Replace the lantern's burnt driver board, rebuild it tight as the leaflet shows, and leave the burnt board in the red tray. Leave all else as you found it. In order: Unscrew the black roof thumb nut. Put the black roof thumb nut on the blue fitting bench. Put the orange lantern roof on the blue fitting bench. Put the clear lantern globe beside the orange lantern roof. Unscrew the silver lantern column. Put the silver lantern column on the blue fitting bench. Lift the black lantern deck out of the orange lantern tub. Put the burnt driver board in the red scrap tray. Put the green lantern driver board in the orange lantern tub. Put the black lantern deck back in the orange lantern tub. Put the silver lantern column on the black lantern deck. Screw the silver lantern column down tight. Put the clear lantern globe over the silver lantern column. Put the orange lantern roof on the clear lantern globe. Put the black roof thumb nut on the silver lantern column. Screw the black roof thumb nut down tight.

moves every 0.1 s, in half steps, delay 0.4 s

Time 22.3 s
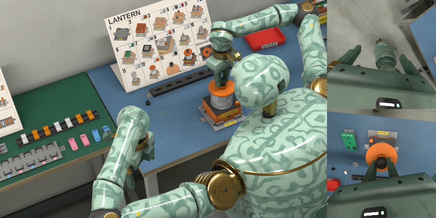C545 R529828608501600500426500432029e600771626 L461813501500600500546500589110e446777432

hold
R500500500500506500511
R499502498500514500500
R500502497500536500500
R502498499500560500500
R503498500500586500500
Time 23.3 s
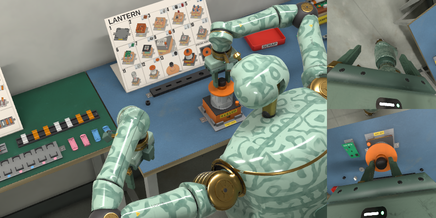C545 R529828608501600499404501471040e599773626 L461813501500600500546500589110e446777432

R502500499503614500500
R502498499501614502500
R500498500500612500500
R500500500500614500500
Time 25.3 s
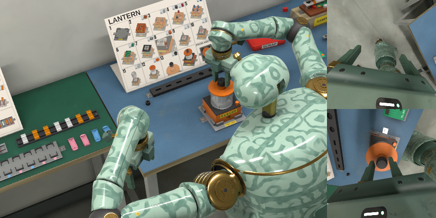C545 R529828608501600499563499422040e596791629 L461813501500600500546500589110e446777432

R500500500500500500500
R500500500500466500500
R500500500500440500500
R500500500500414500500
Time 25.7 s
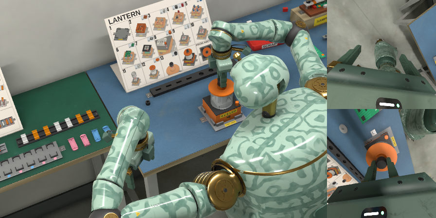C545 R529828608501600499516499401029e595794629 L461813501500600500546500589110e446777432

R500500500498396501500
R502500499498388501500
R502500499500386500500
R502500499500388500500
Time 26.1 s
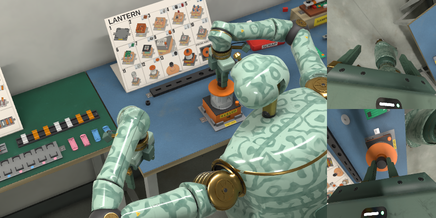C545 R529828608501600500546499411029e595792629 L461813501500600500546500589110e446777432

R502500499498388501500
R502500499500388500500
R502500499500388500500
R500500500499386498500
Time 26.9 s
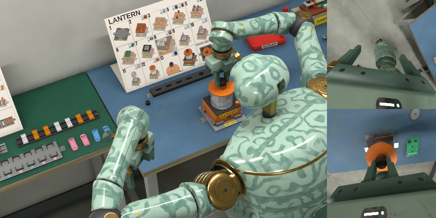C545 R529828608501600500574499567029e598782628 L461813501500600500546500589110e446777432

R502500499498388501500
R502500499497386500500
R502502499499388498500
R502502499500388500500
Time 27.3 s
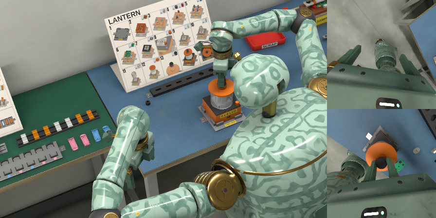C545 R529828608501600500498500600029e599778628 L461813501500600500546500589110e446777432

R502502499497386500500
R502502499497388500500
R502502499500386500500
R502502499500386500500
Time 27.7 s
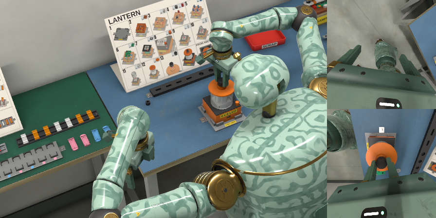C545 R529828608501600500430500571029e599776627 L461813501500600500546500589110e446777432

R502502499499390498500
R502502499499408498500
R502502499500428500500
R502502499500460500500
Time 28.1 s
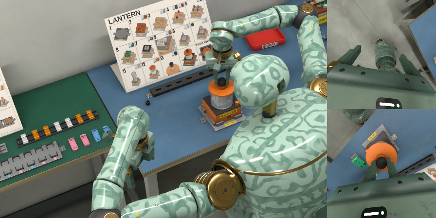C545 R529828608500600500400500492029e600774626 L461813501500600500546500589110e446777432

hold
R500502497499498498500
hold
hold
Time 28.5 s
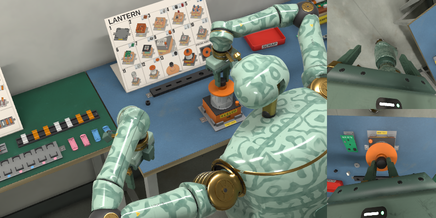C545 R529828608500600500425500434029e600771626 L461813501500600500546500589110e446777432

R500498500500500500500
hold
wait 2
R502500499500506500511
R502502499500514500500
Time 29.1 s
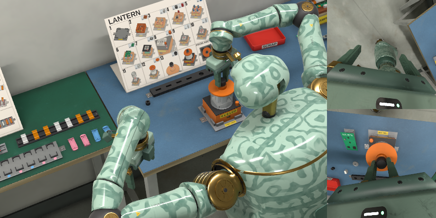C545 R529828608501600500427500432029e599771626 L461813501500600500546500589110e446777432

R500502500500536500500
R500500500500560500500
R502498499500586500500
R502498499500604500500
R502500499500612500500
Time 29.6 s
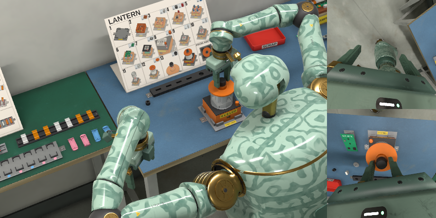C545 R529828608501600500423500436040e600772626 L461813501500600500546500589110e446777432

R500500500500612500500
R500498500502612499500
R500498500502614499500
R502500499500612500500
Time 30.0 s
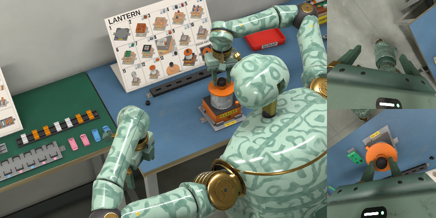C545 R529828608501600499400501503040e599774627 L461813501500600500546500589110e446777432

R502500499501614502500
R502498499502614499500
R500498500502612499500
R500500500500614500500
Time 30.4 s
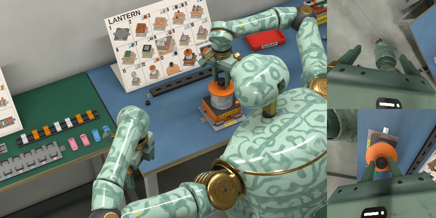C545 R529828608501600499437501578040e599777627 L461813501500600500546500589110e446777432

R502500499500612500500
R502498499502612499500
R502498499502614499500
R500500500501614502500
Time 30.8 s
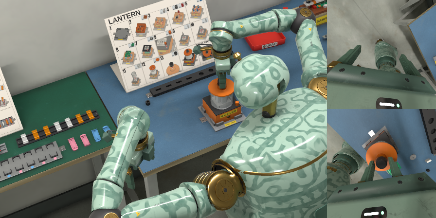C545 R529828608501600500519500598040e598781628 L461813501500600500546500589110e446777432

R500500500501614502500
R502500499500612500500
R502500499500612497500
R500498500502614499500
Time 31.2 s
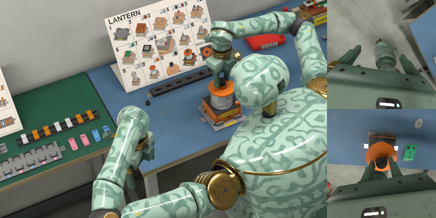C545 R529828608501600499581499559040e598783628 L461813501500600500546500589110e446777432

R500498500500612500500
R502500499500612500500
R500500500500610500500
R500498500500594500500
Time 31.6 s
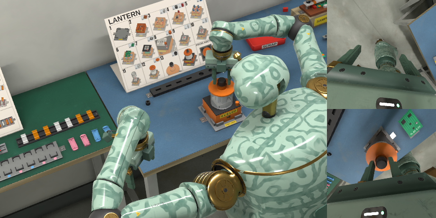C545 R529828608501600500594499466040e597789629 L461813501500600500546500589110e446777432

R502498499500572500486
R502500499502536499500
R502500499502500499500
R500500500500466500500
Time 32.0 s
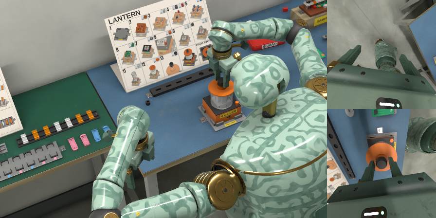C545 R529828608501600499546499411040e596792629 L461813501500600500546500589110e446777432

R500500500500438500500
R502500499500414500500
R502500499500396500500
R502500499500388500500
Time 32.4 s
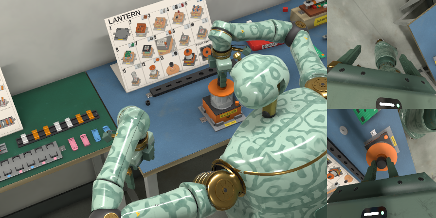C545 R529828608501600500517499401029e595794629 L461813501500600500546500589110e446777432

R502500499497388500500
R502500499497386500500
R502500499500388500500
R502500499500388500500
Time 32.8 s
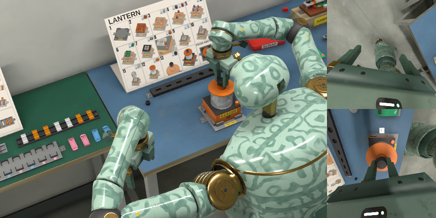C545 R529828608501600500578499437029e597789629 L461813501500600500546500589110e446777432

R502500499500388500500
R502500499500386500500
R502500499500388500500
R502500499498388501500
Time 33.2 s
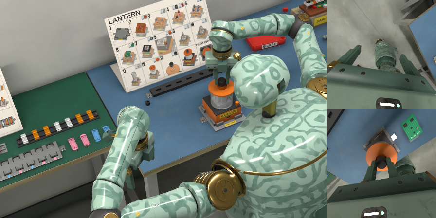C545 R529828608501600500600499508029e598785629 L461813501500600500546500589110e446777432

R502502499497388500500
R502502499500388500500
R502502499500386500500
R502502499497386500500
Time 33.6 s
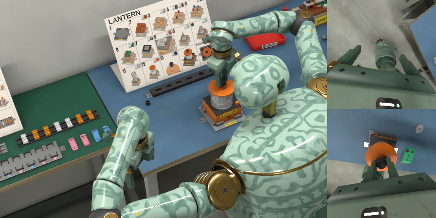C545 R529828608501600500558500581029e598781628 L461813501500600500546500589110e446777432

R502502499497388500500
R502502499500386500500
R502502499500386500500
R502502499497386500500
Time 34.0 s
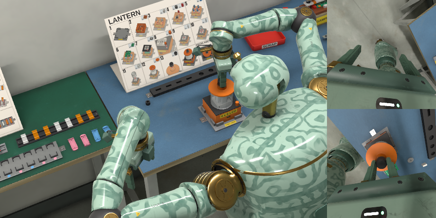C545 R529828608501600500476500597029e599778627 L461813501500600500546500589110e446777432

R500502500497388500500
R500502500500386500500
R499502498500390500500
R500502500500406500500
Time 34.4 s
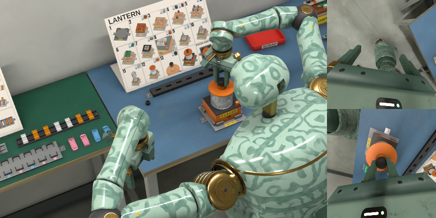C545 R529828608501600500411500545029e599775627 L461813501500600500546500589110e446777432

R500502500500428500500
R502500499500460500500
R502498499
R500496500
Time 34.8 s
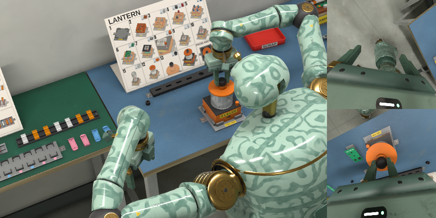C545 R529828608501600500408501462029e599772626 L461813501500600500546500589110e446777432

R500494500
hold
hold
R500498500
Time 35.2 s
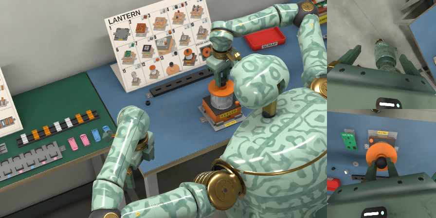C545 R529828608501600500426501433029e600771626 L461813501500600500546500589110e446777432

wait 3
R500478500500504500500
R501460504500514500500
R499464511500536500500
R500478518500556500500
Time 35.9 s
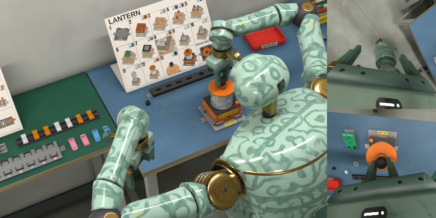C545 R529827608501600500426500433029e599771626 L461813501500600500546500589110e446777432

R498492523500562500500
R498502523500562500500
R498506523500566500500
R497510524500572500500
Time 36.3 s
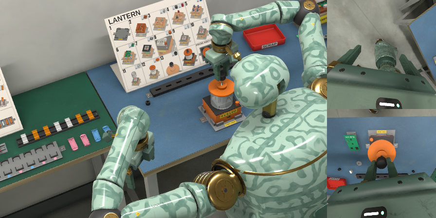C545 R529820610501600500414500449029e600768625 L461813501500600500546500589110e446777432

R497514530502582499500
R498514531502590499500
R498514531501590502500
R497514530501586502500
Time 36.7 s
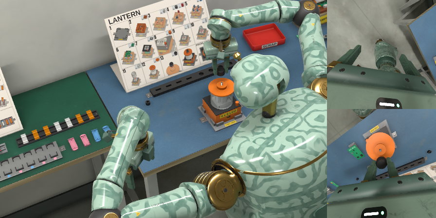C545 R528821615501600499401501490029e600770625 L461813501500600500546500589110e446777432

R498512525500574500500
R497510521502564499500
R498516523502570499500
R497522530501582502500
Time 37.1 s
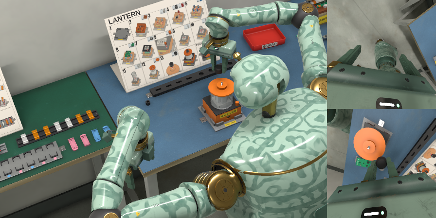C545 R528824621501600499415501553029e600774626 L461813501500600500546500589110e446777432

R496532532501590502500
R498538534502596499500
R496544532502596499500
R496550532501596502500
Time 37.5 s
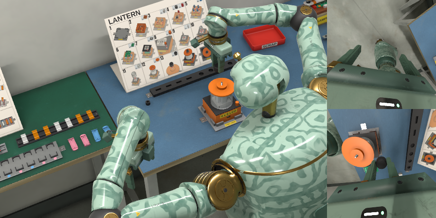C545 R527828628501600499464501593029e599778628 L461813501500600500546500589110e446777432

R498556534501596502500
R498556534500594500500
R497550527502580499500
R497546521503562500500
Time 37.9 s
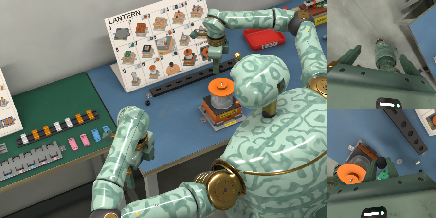C545 R526836634501600499526500597029e598783628 L461813501500600500546500589110e446777432

R498552513501538502500
R500560506500516500500
R501560502
R500550500
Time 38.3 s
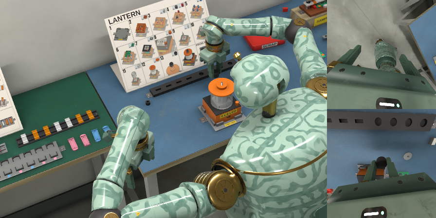C545 R525848641501600499581500558029e597792629 L461813501500600500546500589110e446777432

R502532499501500502500
R502514499
R502506499
R500502500
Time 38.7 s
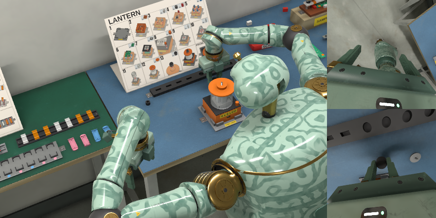C545 R525862643501600499590499543029e596801629 L461813501500600500546500589110e446777432

hold
hold
R500500500
hold
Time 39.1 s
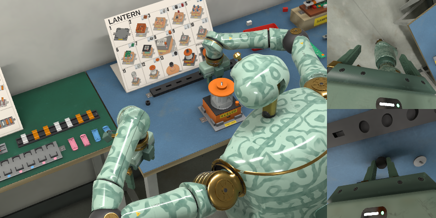C545 R525865643500600500591500542029e596802629 L461813501500600500546500589110e446777432

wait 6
R500500500500500500511
hold
hold
R502498499
R502492499
R502476499
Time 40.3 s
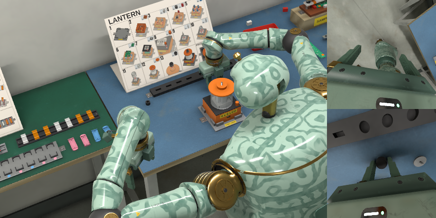C545 R525865643501600500591500542040e596802629 L461813501500600500546500589110e446777432

R502458499
R502444499
R502432496500502500504
R502420487
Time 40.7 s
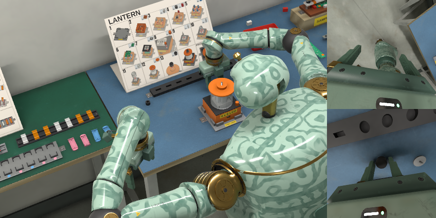C545 R525863643501600500591500542040e596801629 L461813501500600500546500589110e446777432

R503410476
R504402459
R507402447499500498504
R509418440
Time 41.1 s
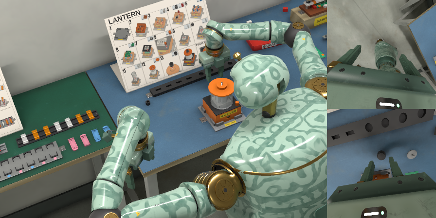C545 R525851643500600500591500542044e597796629 L461813501500600500546500589110e446777432

R509438440
R507458441
R507472441
R507482438
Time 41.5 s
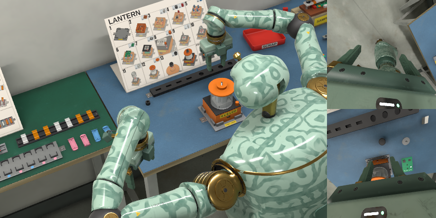C545 R526828632500600500591500542048e598783628 L461813501500600500546500589110e446777432

R509488437
R507502441
R506518452
R503532470
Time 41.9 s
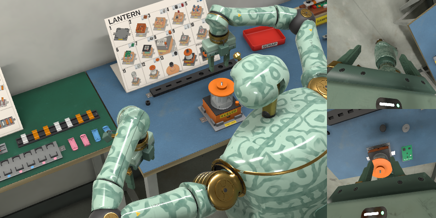C545 R528822621501600500591500541048e599780628 L461813501500600500546500589110e446777432

R501536486
R500524494
hold
hold
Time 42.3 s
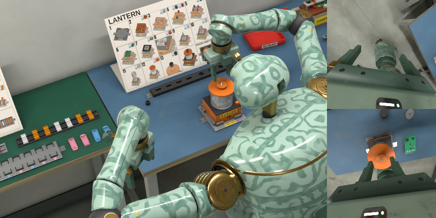C545 R529823609501600500591499542048e598781628 L461813501500600500546500589110e446777432

R502498499
hold
hold
R502498499
hold
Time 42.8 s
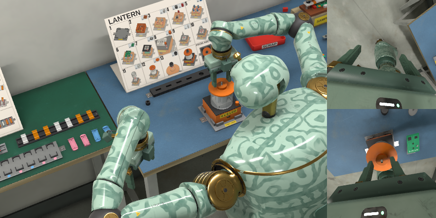C545 R529828608501600499591500542048e597784629 L461813501500600500546500589110e446777432

hold
R502502499
R501514502
R501526502
R501520502
R500506500500500500485
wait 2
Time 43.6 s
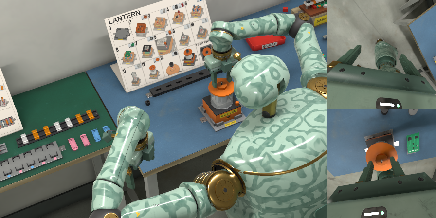C545 R529830608501600499591500542048e598786629 L461813501500600500546500589110e446777432

hold
R502496499
R502476499500500500496
R500454500
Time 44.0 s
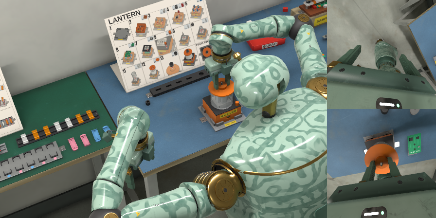C545 R529832608501600499591500542035e598787629 L461813501500600500546500589110e446777432

R499438498
R496432498
R478446496
R455470494
R431502491 L500500500
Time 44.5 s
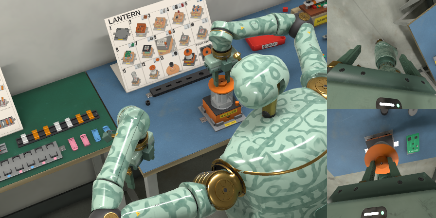C545 R529825608501600499591500542035e597782628 L461813501500600500546500589110e446777432

R417528490
R428536491501500502500
R445536495
R447554493
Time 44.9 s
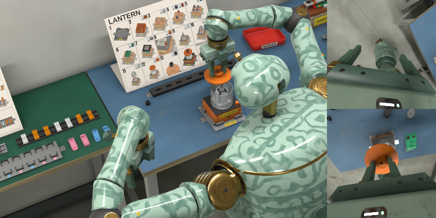C545 R524816608501600499591499542035e592777627 L461813501500600500546500589110e446777432

R438578493
R434594494
R438604493
R448606495
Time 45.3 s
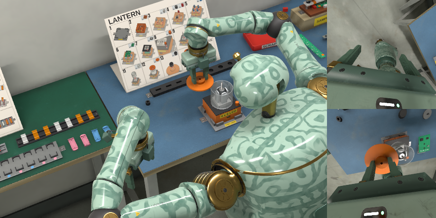C545 R508823606502600499591499542035e577780624 L461813501500600500546500589110e446777432

R459602496
R476584497
R490560498
R499536498
